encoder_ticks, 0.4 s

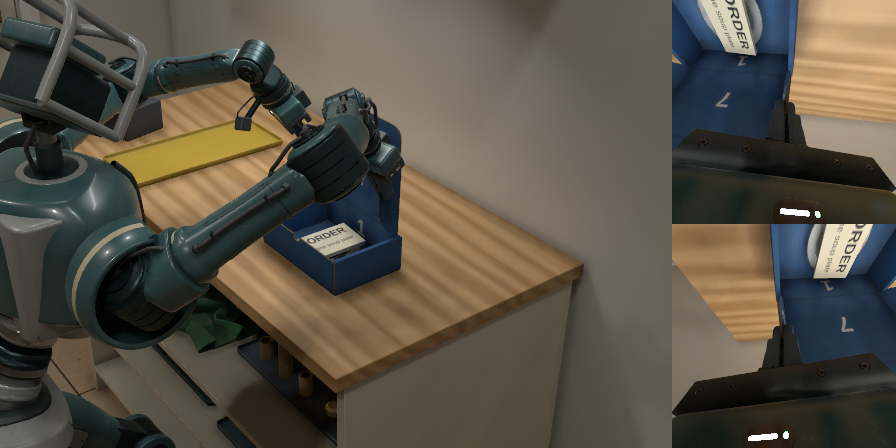R joints 132 28 -124 95 103 -56 49, 562 -115 177, 48 11 -87, -20 98 1, 2. L joints 96 33 -76 95 75 -87 49, 562 113 178, 49 -11 -87, 21 98 -1, 2. Torso joints 258. Base. Camera -385 -1276 964, 51 70 -50, 81 -59 0
3545,2365,634,3131,3225,1411,2609,2,3144,2429,1187,3133,2896,1054,2600,2,258,0,0,2048

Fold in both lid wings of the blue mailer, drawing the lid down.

3551,2284,629,3118,3172,1339,2866,0,3179,2365,1136,3124,2848,986,2833,0,258,0,0,2048
